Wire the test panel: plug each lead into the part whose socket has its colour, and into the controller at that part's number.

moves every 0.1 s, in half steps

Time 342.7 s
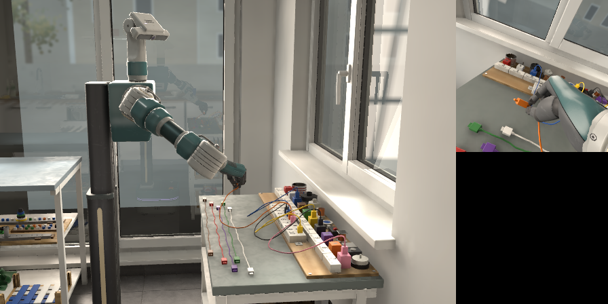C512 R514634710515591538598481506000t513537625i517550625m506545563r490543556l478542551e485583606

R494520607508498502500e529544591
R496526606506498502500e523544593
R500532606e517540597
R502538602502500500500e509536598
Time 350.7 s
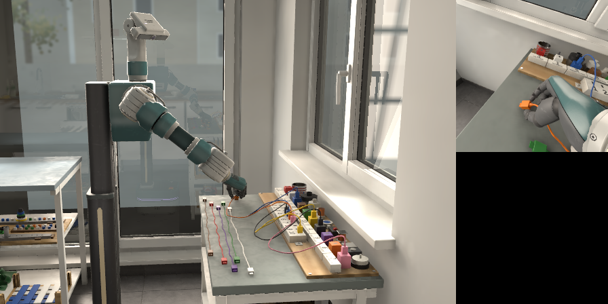C512 R514657745500592540600497509011t515529624i515565625m507544574r490540566l479540560e492596644

hold
hold
R496498502
Rt500502500i500498500
Rt500504500i500496500
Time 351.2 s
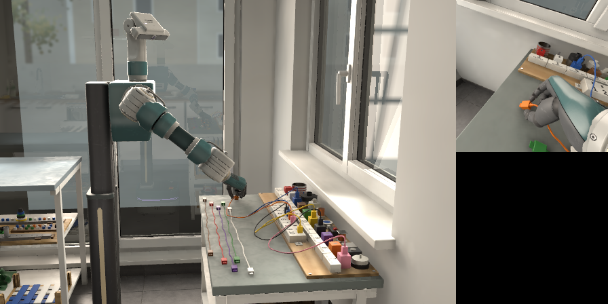C512 R514657746500592540600496509010t515529624i515565625m507544574r490540566l479540560e492596644

Rt500504500i500496500
Rt500504500i501495500
Rt500499500i500499500
Rt501504499i501495499r500500499l500500499
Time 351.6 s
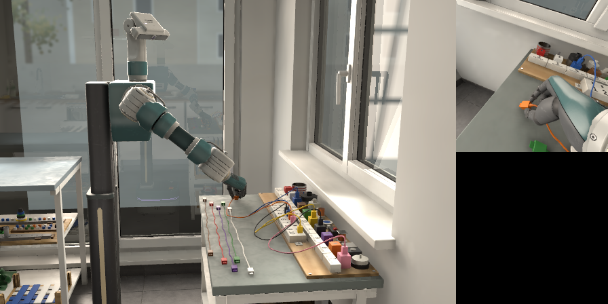C512 R514657746500592540600496509006t515532624i516561626m507544574r490540566l479540560e492596644

Rt501509497i501491497m500500497r500500497l500500497
Rt501513496i502488496
Rm500500497r500500497l501500497
Rt501512496i502488496m500500497r500500497l501501498
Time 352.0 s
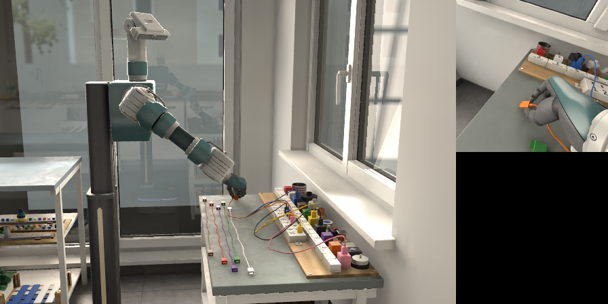C512 R514657746500592540600496509004t515533624i516560625m507544571r490540563l479540557e492596644

Rm500500497r500500497l501501498
Rm500500497r500500497l500500498
Rt501512497m500500497r500500497l500500498
R498494502t501513496i502487495m500500497l500500498
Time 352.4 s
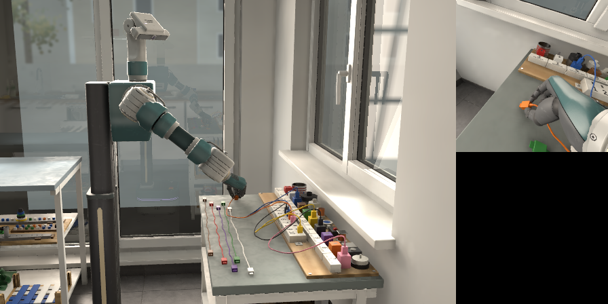C512 R514657746500592540600496509004t515533624i516560625m507544567r491540559l479540554e492596644

R500474500t501515496i502486495m500500497r500501498l500501498
R500450492m500500497e515474487
R501430474r499501499l500501499e520462469
R501420454e519456449
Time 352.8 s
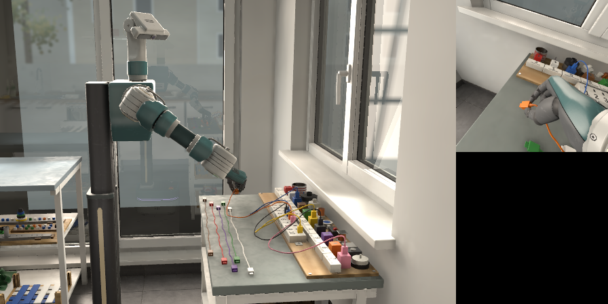C512 R514649744500591540600496509004t515533624i516560625m507544564r491541557l479541552e494591640

R504428432498500500500t502515495m500501499r499501499l500501499e512454431
R507442415494500500500e506452422
R509456405490502499500e497454416
R511466403490502499500r500502499e487456415
